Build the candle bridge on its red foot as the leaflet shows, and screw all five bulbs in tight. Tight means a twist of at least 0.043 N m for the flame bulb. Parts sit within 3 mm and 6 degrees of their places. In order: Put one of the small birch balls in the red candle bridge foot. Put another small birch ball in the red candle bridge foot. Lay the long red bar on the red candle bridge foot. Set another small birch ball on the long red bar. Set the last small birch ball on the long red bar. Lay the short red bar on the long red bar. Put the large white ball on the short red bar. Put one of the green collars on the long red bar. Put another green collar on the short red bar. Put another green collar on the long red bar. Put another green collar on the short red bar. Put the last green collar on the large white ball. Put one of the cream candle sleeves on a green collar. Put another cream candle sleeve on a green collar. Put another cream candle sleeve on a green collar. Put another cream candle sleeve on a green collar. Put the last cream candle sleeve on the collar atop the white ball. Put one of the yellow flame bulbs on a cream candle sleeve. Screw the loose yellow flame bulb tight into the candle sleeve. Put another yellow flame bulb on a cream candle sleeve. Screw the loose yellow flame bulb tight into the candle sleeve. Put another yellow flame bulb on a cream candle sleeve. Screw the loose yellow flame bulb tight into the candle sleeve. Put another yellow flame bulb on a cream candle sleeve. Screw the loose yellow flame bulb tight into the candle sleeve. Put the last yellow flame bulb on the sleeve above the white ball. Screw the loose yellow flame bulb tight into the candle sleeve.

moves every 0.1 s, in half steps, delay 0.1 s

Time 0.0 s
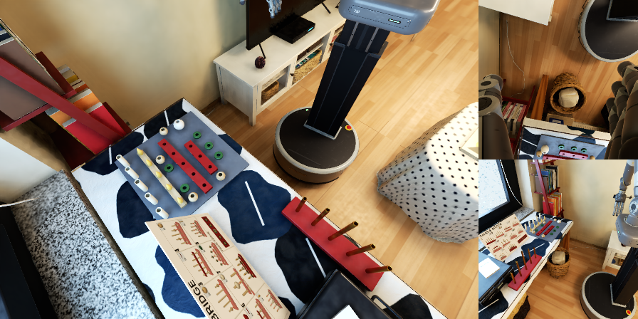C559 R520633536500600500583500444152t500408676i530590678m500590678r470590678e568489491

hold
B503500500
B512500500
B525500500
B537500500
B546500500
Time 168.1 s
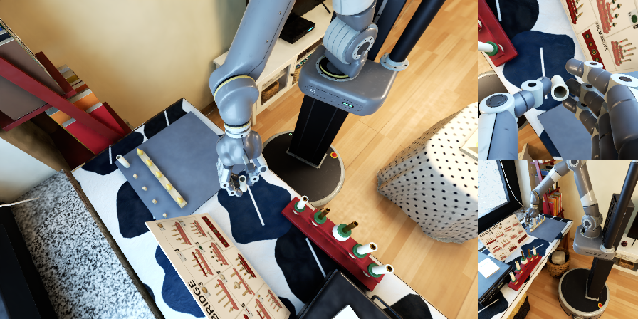C559 R506642315506595470404497472017t500479676i530519678m500520678r470518678e549515397

R613472465499468498500
R613472465499468498500
R612472463499468498500
R610476464502468499500
R611478466502468499500
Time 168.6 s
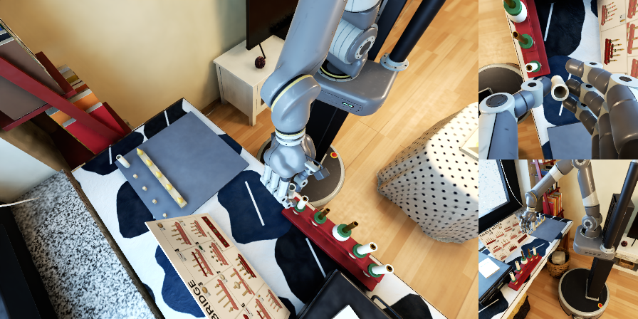C559 R540634305515595474419497442017t500479676i530519678m500520678r470518678e560511397

R602490469499470498500
R584506473499476498500
R551510483499484498500
R519504493
hold
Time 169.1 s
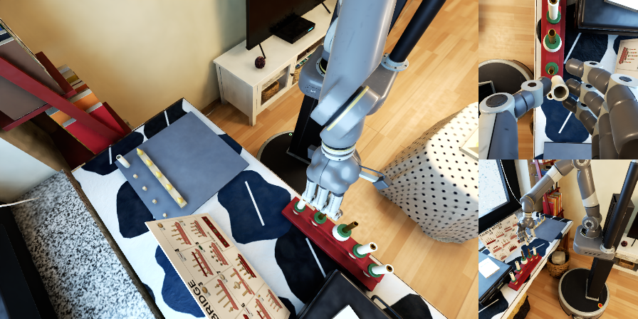C559 R556634300519595477429497430017t500479676i530519678m500520678r470518678e562511394

hold
R515514501498500501500
R530526502497500503500
R522524501
R506518500
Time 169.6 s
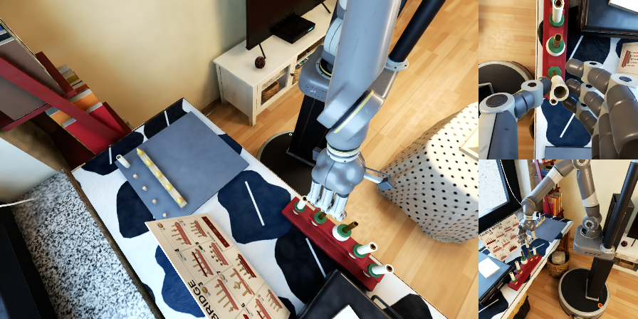C559 R560638300518595475429495430017t500479676i530519678m500520678r470518678e563512393

R498520501
R500524500
R502524499
R500528500
R498544501
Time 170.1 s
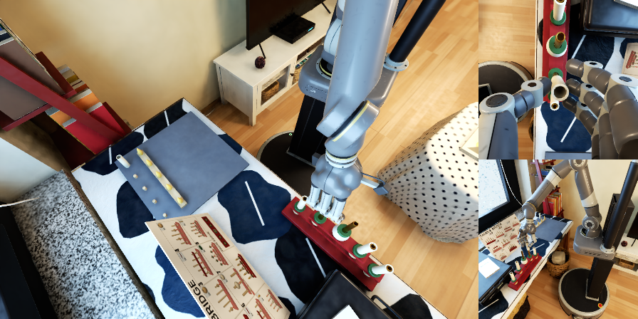C559 R560645300518595475429495430017t500479676i530519678m500520678r470518678e559513390

R501562502
R500568500
R500564500t500501500m500496499
R501542502m500499500
R501520502t500499500i500501500m500501500r500501500
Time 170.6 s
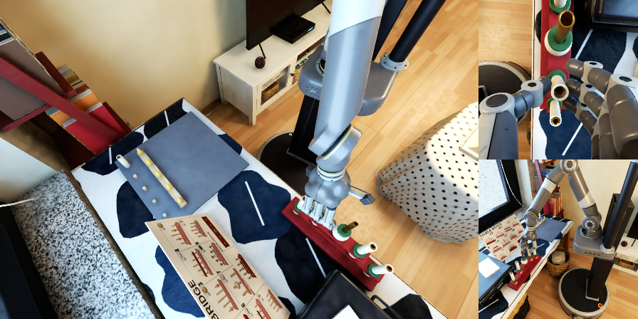C559 R560662300519595475429496430018t500479676i530519678m500520679r470518678e552520380

Rt500498500i500503500m500502500r500503500
Rt500496500i500504500m500503500r500504500
R499500498t500495500i500505500m500504500r500505500
Rt500494500i500506500m500506500r500507500
R500500500t500495500i500505500
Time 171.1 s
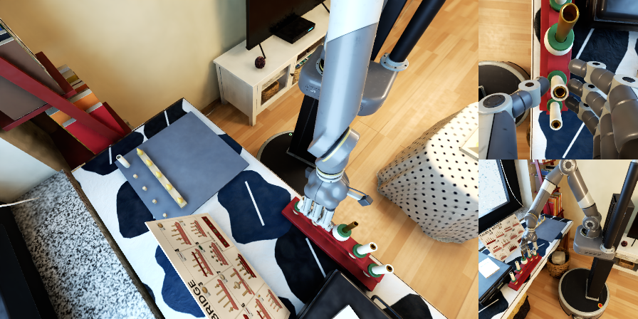C559 R560662300518595475429495430030t500473676i530525678m500526679r470525678e552520380

Rm500503499
hold
R494470502
R488420507
R470392517
